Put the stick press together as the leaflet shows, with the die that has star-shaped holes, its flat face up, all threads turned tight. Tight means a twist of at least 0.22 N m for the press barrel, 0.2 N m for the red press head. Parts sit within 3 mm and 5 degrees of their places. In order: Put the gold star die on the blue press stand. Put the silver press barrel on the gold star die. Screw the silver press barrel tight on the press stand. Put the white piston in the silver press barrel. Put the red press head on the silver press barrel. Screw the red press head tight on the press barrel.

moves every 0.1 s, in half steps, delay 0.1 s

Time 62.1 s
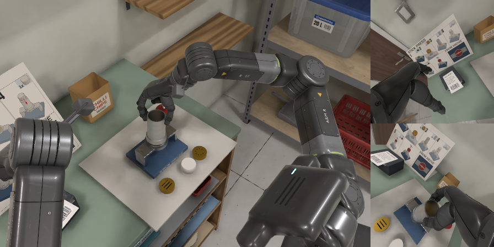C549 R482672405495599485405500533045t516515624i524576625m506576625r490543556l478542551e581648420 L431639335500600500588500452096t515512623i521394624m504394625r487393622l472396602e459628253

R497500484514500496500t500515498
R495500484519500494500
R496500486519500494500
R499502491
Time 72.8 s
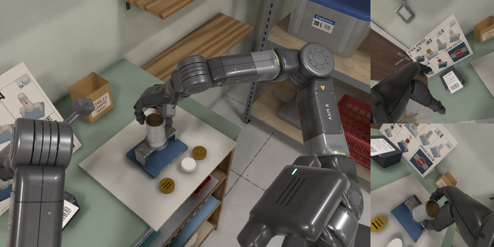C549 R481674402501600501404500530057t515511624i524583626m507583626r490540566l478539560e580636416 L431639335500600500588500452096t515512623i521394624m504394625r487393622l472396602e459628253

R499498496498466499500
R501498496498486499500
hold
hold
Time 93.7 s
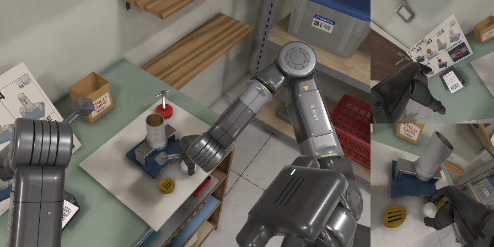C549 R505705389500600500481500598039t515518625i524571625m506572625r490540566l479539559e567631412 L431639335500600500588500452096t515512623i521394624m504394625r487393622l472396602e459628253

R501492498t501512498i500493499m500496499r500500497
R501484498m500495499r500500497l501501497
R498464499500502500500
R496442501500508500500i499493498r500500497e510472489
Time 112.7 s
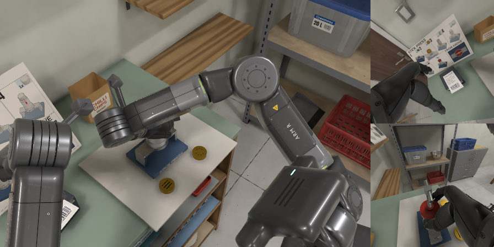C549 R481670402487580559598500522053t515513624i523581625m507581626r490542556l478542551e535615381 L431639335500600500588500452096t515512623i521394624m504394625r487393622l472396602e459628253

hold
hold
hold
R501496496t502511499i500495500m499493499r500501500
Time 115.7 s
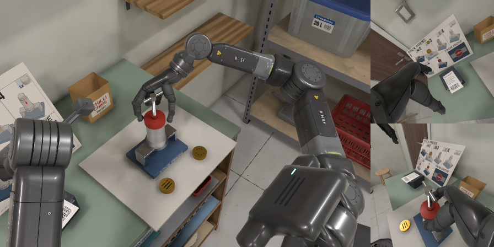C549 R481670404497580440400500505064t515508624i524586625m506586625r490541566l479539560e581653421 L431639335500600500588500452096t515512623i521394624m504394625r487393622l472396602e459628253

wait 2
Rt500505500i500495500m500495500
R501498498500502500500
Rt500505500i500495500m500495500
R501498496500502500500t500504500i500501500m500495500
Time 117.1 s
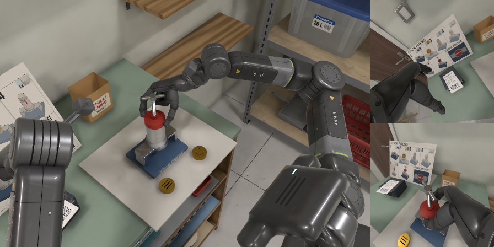C549 R482670404468580450416501555053t515513624i524582625m507581625r490540561l479540555e593653421 L431639335500600500588500452096t515512623i521394624m504394625r487393622l472396602e459628253

R506498487500588500500r500500497l500500498
R504498487500592500500
R505496485500600500500r499501497l500500498e421442491
R503496484500606500500e385428479
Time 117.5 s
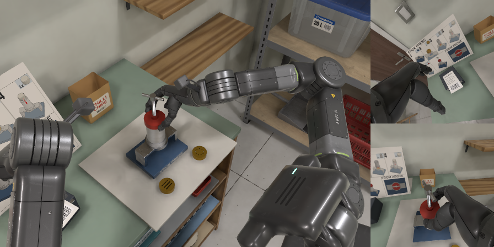C549 R482670403445580476461500592053t515513624i524582625m507581625r491540558l479540553e592648420 L431639335500600500588500452096t515512623i521394624m504394625r487393622l472396602e459628253

R501496484500610500500e359418462
R497498482501612498500r500501499l500501499e344416443
R495498484501614498500e349398415
R494498485501614496500e362390387
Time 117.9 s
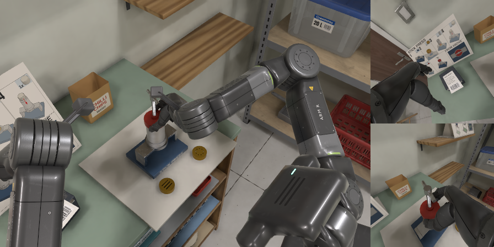C549 R482670402442580518530501595053t514513624i524581625m507581625r490541557l479541552e570634414 L431639335500600500588500452096t515512623i521394624m504394625r487393622l472396602e459628253

R492498487501614496500t503516498r500502499l500501499e375396367
R491498489501608498500e386432372
R490496491500600500500e398470393
R492496493500582500500e420498423
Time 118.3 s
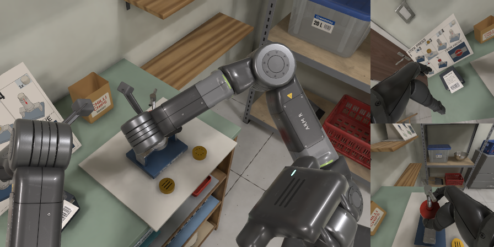C549 R481670402468580552585500552053t515513624i524582625m506581625r490543556l478542551e546616392 L431639334500600500588500452096t515512623i521394624m504394625r487393622l472396602e459628254

R493496496498564499500e436504437
R497496497498538499500e462500456
R499496496500518500500
hold
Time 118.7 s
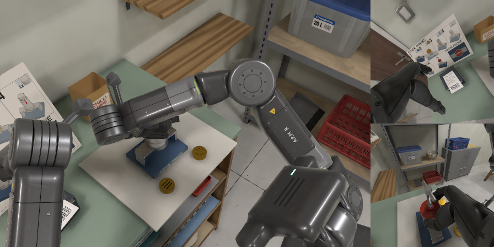C549 R481670402489580559598500517053t514513624i524582625m506581625r490543556l478542551e534615380 L431639335500600500588500452096t515512623i521394624m504394625r487393622l472396602e459628253

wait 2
Rt501511499i499494500m500494499
R501496498498498499500t500502500i500499500m500499500
R503496499t500499500i500501500m500501500
R503496499500494500500t500498500i500501500m500501500
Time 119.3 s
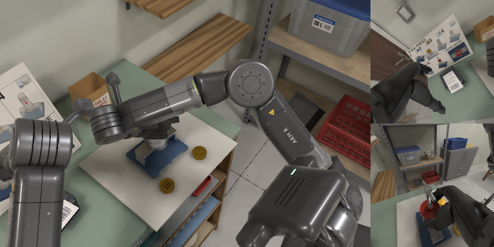C549 R481670401490580559599500517054t515513624i524582626m506582625r490543556l478542551e533615379 L431639335500600500588500452096t515512623i521394624m504394625r487393622l472396602e459628253

R506498500500474500500t500498500i500502500m500502500
R508498501500450500500t500498500i500502500m500502500
R511496504500420500500t500497500i500503500m500503500
R513498506500402500500i500501500
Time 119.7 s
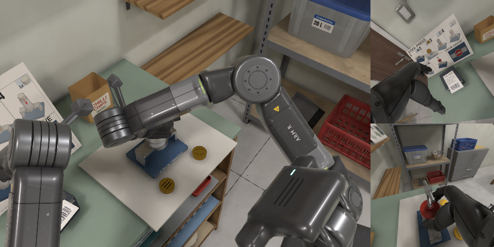C549 R481670401481580557595500532059t515511624i524585625m506584625r490543556l478542551e538613381 L431639334500600500588500452096t515512623i521394624m504394625r487393622l472396602e459628253

R513498506498390499500t500498500m500501500r500499502l500499501e619512598
R512500508498388499500r500496504l501498505e627558626
R507500511500386500500r500499505l500499504e636598637
R506498515499388502500r500499503l501498504e643610614
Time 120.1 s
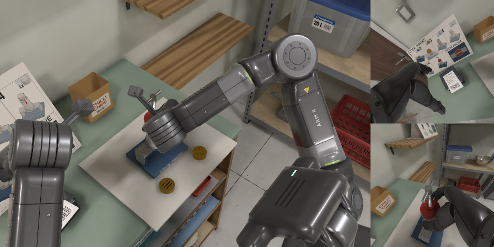C549 R481670402450581531553500585063t515508624i524586625m506586625r490542557l478541552e559613398 L431639334500600500588500452096t515512623i521394624m504394625r487393622l472396602e459628253

R504496514499388502500r500500506l500499504
R503494511501390503500l501499504
R499496508502396501500r500499505l500500504
R498498508500402500500
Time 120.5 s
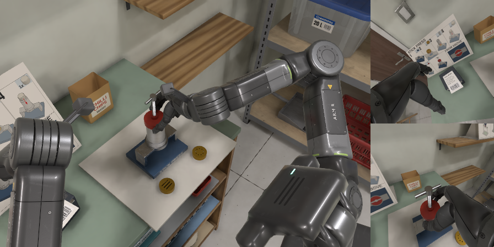C549 R482670403441580494492501600063t515508625i524586625m506586625r490541563l478539557e586634415 L431639335500600500588500452096t515512623i521394624m504394625r487393622l472396602e459628253

R495500509500412500500l500500501
R493498508497418501500
R492498506497422501500
R491496503497422501500e467532512
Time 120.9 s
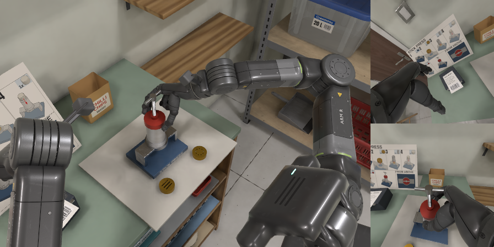C549 R482670403458581458430500571063t515508625i524586625m506586625r490540566l478539560e597646419 L431639335500600500588500452096t515512623i521394624m504394625r487393622l472396602e459628253

R491496503499418502500e445532514
R493496502499422502500e434520510
R494496498499436502500
R497496495501456503500
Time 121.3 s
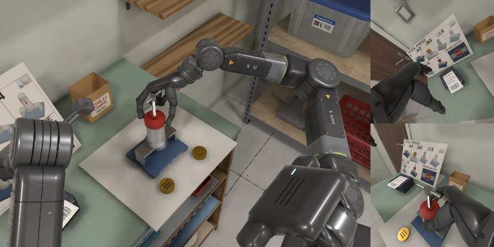C549 R481670404484580442404501527063t515508625i524586625m506586625r490540566l478539560e588651421 L431639335500600500588500452096t515512623i521394624m504394625r487393622l472396602e459628253

hold
hold
hold
R501498498t500502500i500497500m500497500
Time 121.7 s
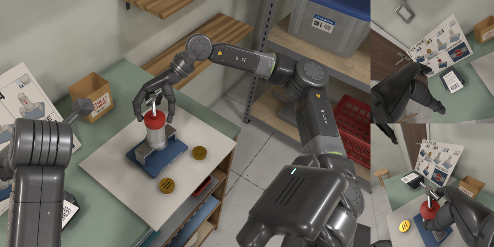C549 R481670403495580440400499508063t515508625i524586625m506586625r490540566l478539560e583651421 L431639335500600500588500452096t515512623i521394624m504394625r487393622l472396602e459628253

Rt500505500i500495500m500495500
R499498497501502498500m500495500
Rt500504500i500495500m500495500
R503498497500506500500t500501500i500499500m500499500
R503498497500514500500t501507500i499497500m500498500r500500499l501500499
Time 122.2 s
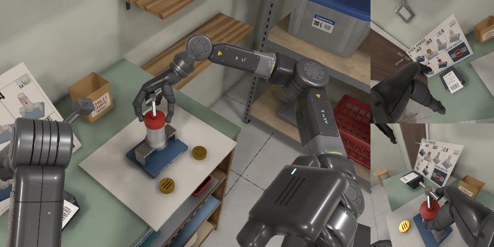C549 R481670404495580440400500509056t515511625i524582626m506582625r490540566l478539560e583651421 L431639335500600500588500452096t515512623i521394624m504394625r487393622l472396602e459628253

R508498496500534500500t501513499i499495500m500495499r500500497l501500497
R508498496500554500500t502516498i499493499m500492498
R510498495500568500500r500500497
R508498494500576500500t502516498i499490499m500491498r500500497l501500497
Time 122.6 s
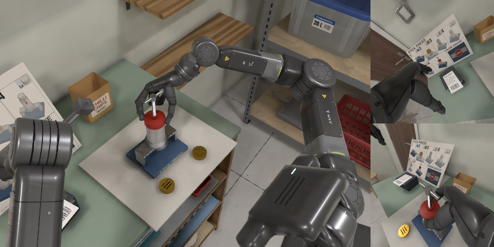C549 R481670404484580442404500528054t514513624i524581626m506582625r490540564l479539557e589651421 L431639335500600500588500452096t515512623i521394624m504394625r487393622l472396602e459628253

R509496492500580500500
R508496490500584500500r500500497
R508496490500584500500r500500497l500500498
R506496487500592500500
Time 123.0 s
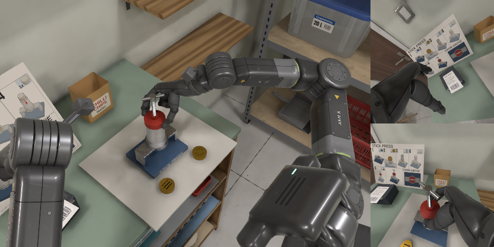C549 R482670403458580458430500571053t515513624i524581625m507581625r491540561l480539555e596649420 L431639335500600500588500452096t515512623i521394624m504394625r487393622l472396602e459628253

R504496487500598500500
R502496486500604500500r499501498l500501498
R501496485500608500500e365416462
R499496485501610498500e350416444
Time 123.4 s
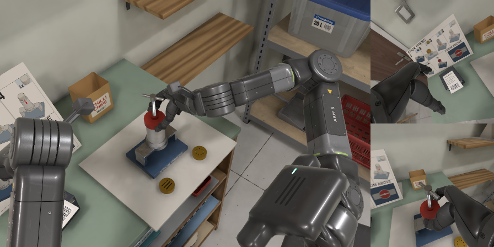C549 R482670403440580490484500599053t515513624i524581626m507581625r491540558l479539553e584640418 L431639335500600500588500452096t515512623i521394624m504394625r487393622l472396602e459628253

R497496484501612498500e348404417
R495498484499610497500i499492499r500502499l500501499e363396390
R494498485501612498500e374406372
R493496489501608498500e382440379
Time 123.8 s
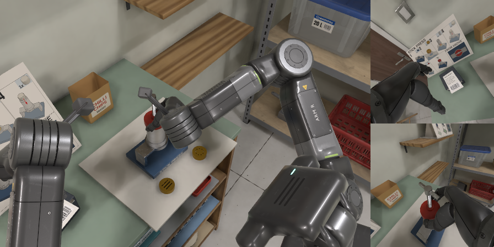C549 R482671402448580531552501585053t514513624i524580626m506581625r490541557l479540551e558622404 L431639335500600500588500452096t515512623i521394624m504394625r487393622l472396602e459628254

R492496491501600498500e393476396
R492496493500580500500e419500427
R496496494499562502500e438508446
R497496495499538502500
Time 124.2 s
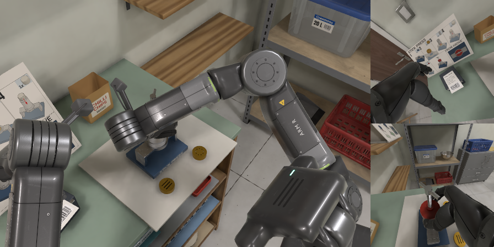C549 R481670402476580555591500541053t514513624i524581625m506581625r490542556l478541551e539615385 L431639334500600500588500452096t515512623i521394624m504394625r487393622l472396602e459628254

R499496496500518500500e480504479
hold
R501496496500500500500
hold
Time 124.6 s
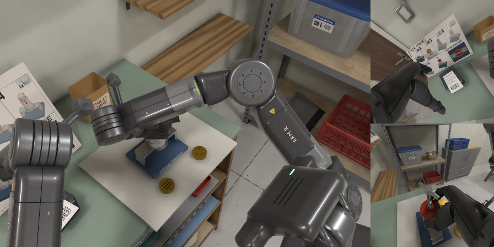C549 R481670402489580559598500519053t514513624i524581625m506581625r490542556l478541551e534615380 L431639335500600500588500452096t515512623i521394624m504394625r487393622l472396602e459628253

Rt502511499i499494499m500494499r500501500
Rt501503500i500498500m500498500r500501500
Rt500499500i500501500m500501500r500499500
R503496499500498500500t500499500i500501500m500501500r500499500
R503496499500492500500t500498500i500502500m500502500
R504496499500472500500t500497500i500502500m500502500
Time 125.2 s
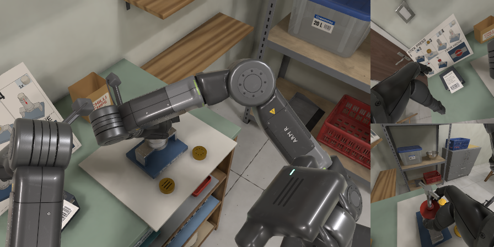C549 R481670402488580559598500519057t515511624i524583625m506583625r490542556l478541551e534615380 L431639335500600500588500452096t515512623i521394624m504394625r487393622l472396602e459628253

R508496501500448500500t500496500i500503500m500503500
R511498504500418500500t500497500m500503500
R513498506498402499500t500498500m500501500r500500501l500500501
R513500506498392499500r500500503l500499501e620512596
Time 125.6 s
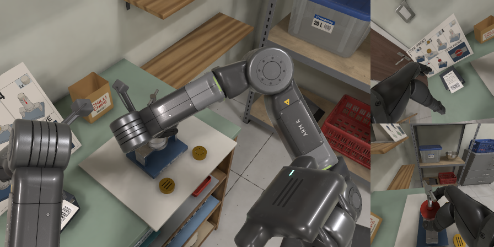C549 R481670402467580551583500555064t514508624i524586625m506586625r490542556l478541551e543611384 L431639334500600500588500452096t515512623i521394624m504394625r487393622l472396602e459628253

R510498508498390499500r500499504l500498505e628556622
R507500511499388502500r500499507l500499504e636596631
R506498515499390502500l501499506e640616613
R504498512500390500500r500500504
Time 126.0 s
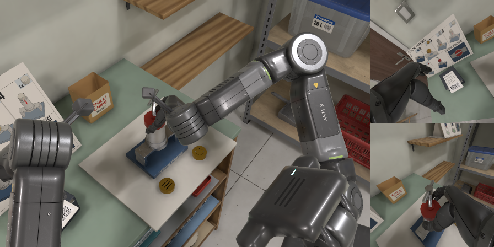C549 R481671402442580515526501597064t514507624i524586625m506586625r490540562l478539555e567619405 L431639335500600500588500452096t515512623i521394624m504394625r487393622l472396602e459628253

R503496511502392501500r500500502l501500504
R499496508502398501500r500500502l500500502
R497498510500404500500
R495498509498410499500
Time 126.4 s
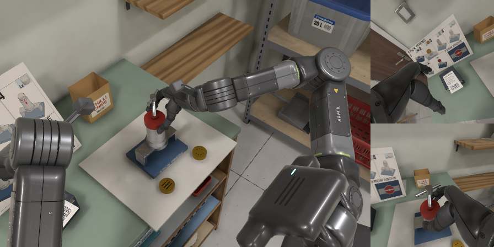C549 R482670403446581475458500591064t514507624i524586625m506586625r490540566l479539559e591639417 L432639335500600500588500452096t515512623i521394624m504394625r487393622l472396602e459628253

R493498508497416501500e519530506
R492496506497420501500e491524508
R492494504499420502500e467524510
R491496501499418502500
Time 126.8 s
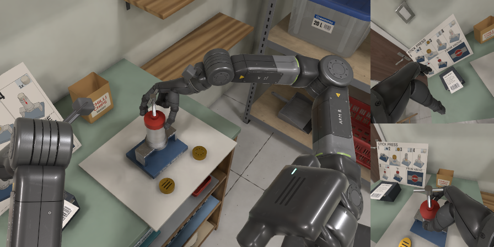C549 R481670403468580450417501555064t514507624i524586625m506586625r490540566l479539560e596646419 L431639335500600500588500452096t515512623i521394624m504394625r487393622l472396602e459628253

R492496499499428502500
R494498498499442502500
R497498497499464502500
hold
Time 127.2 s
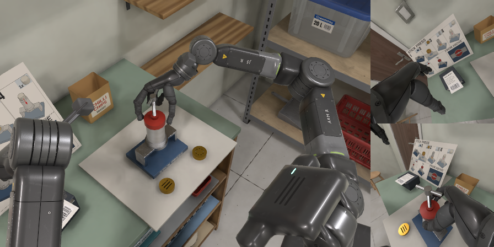C549 R481670404491580440401500515064t514507624i524586625m506586625r490540566l479539560e586650421 L431639335500600500588500452096t515512623i521394624m504394625r487393622l472396602e459628253

hold
hold
hold
Rt501504500i500495500m500496500
R501498498501502498500t501505500m500495500
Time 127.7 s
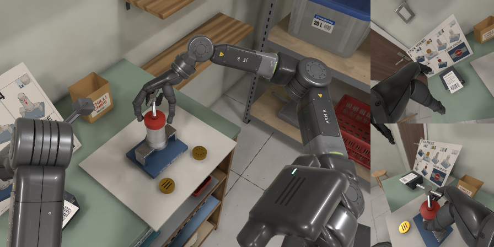C549 R481670404493580440401500511064t514507624i524586625m506586625r490540566l479539560e584650421 L431639335500600500588500452096t515512623i521394624m504394625r487393622l472396602e459628253

Ri500495500m500495500
R501496496500502500500t500504500i500495500m500495500
R503496497500506500500t500502500i499499500m500499500
R503496497500516500500t500509499i499496499m500496499r500500498l500500499
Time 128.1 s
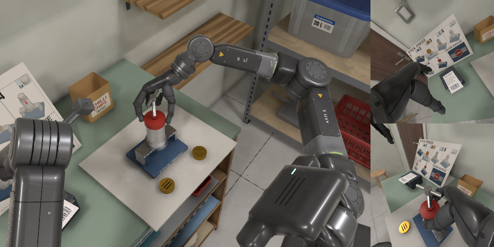C549 R481670404493580440401500512056t515511624i524581625m506582625r490540566l479539560e584650421 L431639335500600500588500452096t515512623i521394624m504394625r487393622l472396602e459628253

R506496496502536501500t501515498i499494499m500494498r500500497l501500497
R508498496502558501500t502516498i499492499m500492498
R510498495502572501500t502517498i499491499m500491498r500500497
R511496493500576500500r500500497l501500497e543482491
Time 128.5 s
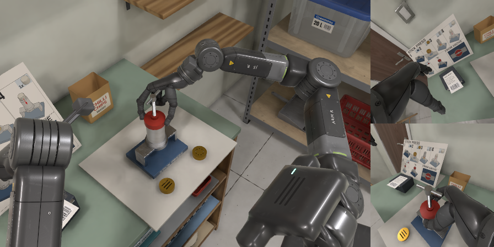C549 R481671404477580445408500538054t515513624i524581625m507581625r490540563l479539557e590650420 L431639335500600500588500452096t515512623i521394624m504394625r487393622l472396602e459628253

R509496492500578500500e527472490
R508496490500582500500r500500497e501470492
R508496490500584500500r500500497l500500498e477470494
R506496489500588500500e451460495
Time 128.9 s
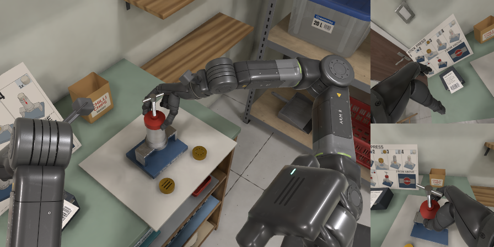C549 R482671403453580463438500579053t515513624i524581625m507581625r491540560l480539554e597646419 L431639335500600500588500452096t515512623i521394624m504394625r487393622l472396602e459628253

R504496487500598500500e417432483
R503496484500610500500m499491499r499501498l500501499
R501496484500618500500
R497496484500622500500e331418430
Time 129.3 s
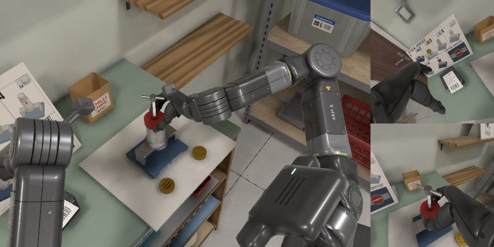C549 R482671403440580499499500600053t515513624i524581625m506581625r490541558l479540553e583635416 L431639335500600500588500452096t515512623i521394624m504394625r487393622l472396602e459628253

R495498484501622498500r500501499l500501499e339410401
R494498485501624498500e349412375
R494496487501618498500e367434372
R491496489500608500500r500501499l500501499e386480399
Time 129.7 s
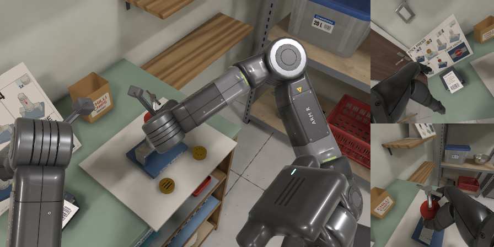C549 R481671402457580543571500571053t514512624i524580625m506581625r490542557l478541551e554618400 L431639335500600500588500452096t515512623i521394624m504394625r487393622l472396602e459628254

R492496491500586500500e412506429
R494496494499564502500e436508445
R497496495499536502500e464500461
hold
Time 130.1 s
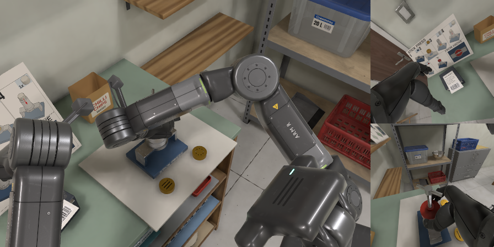C549 R481671402485580558597500525053t514513624i524581625m506581625r490542556l478542551e537616384 L431639335500600500588500452096t515512623i521394624m504394625r487393622l472396602e459628254

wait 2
Rt502513499i500493500m500492499
R501496496498498499500t501505500i500497500m500497500
Rt500499500i500501500m500501500
R503496499500494500500t500499500m500501500
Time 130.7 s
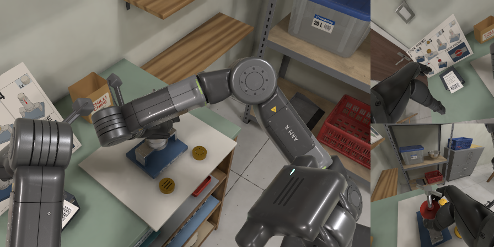C549 R481671402487580559598500522054t514513624i524581625m506582626r490542556l478542551e535616381 L431639335500600500588500452096t515512623i521394624m504394625r487393622l472396602e459628253

R504498499500472500500t500498500i500502500m500502500
R508498501500442500500t500498500i500502500m500502500
R511498504500412500500t500496500i500503500m500503500
R515498507500392500500i500503500
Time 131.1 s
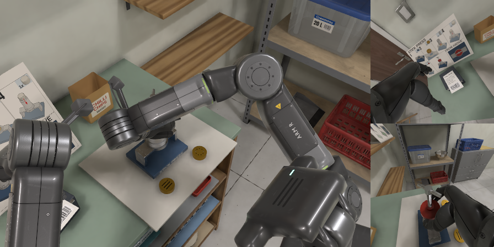C549 R481671402477580555592500538059t514510624i524584625m506584626r490542556l478542551e540613384 L431639334500600500588500452096t515512623i521394624m504394625r487393622l472396602e459628253

R512498508498378499500i500501500r500499502l500499501e638528611
R510498509498376499500r500499504l500498504e649580635
R506498513497376501500t501500500r500497505l501497504e653626637
R505498516499378502500r500499506l501499505e655634606
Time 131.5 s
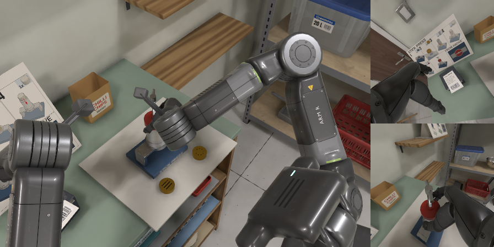C549 R481671402446581524541500591064t514507624i524586625m506586626r490541558l478541552e564617402 L431639334500600500588500452096t515512623i521394624m504394625r487393622l472396602e459629253

R504498514502384501500
R501498511502392501500r500501503l500500502
R498496508500402500500r500500502l500500502
R493498508497412501500r500500502
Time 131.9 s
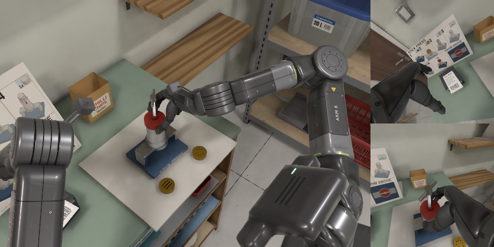C549 R482671403445581480466500594064t515507624i524586625m506586626r490540563l479540557e590639417 L432639335500600500588500452096t515512623i521394624m504394625r487393622l472396602e459628253

R493498508497418501500r500500502l500500502
R493498508497420501500
R492496506499422502500
R491496503499422502500e449528513
